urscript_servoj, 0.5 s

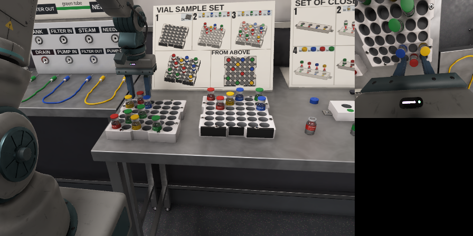R joints -5 37 -10 102 9 43 -10, 574 -28 57, -1 0 -100, 0 100 0, 40. Torso joints 551. Base. Camera -154 -304 426, 84 19 -51, 18 -98 -6
servoj([-0.0817, 0.6390, -0.1812, 1.7791, 0.1540, 0.7457, -0.1775])
rq_move(161)
set_torso([0.551])
set_base([0.000, 0.000, 0.0000])

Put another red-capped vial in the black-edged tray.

servoj([-0.0781, 0.6599, -0.1762, 1.7820, 0.1582, 0.7219, -0.1804])
rq_move(254)
set_base([0.000, 0.000, 0.0002])
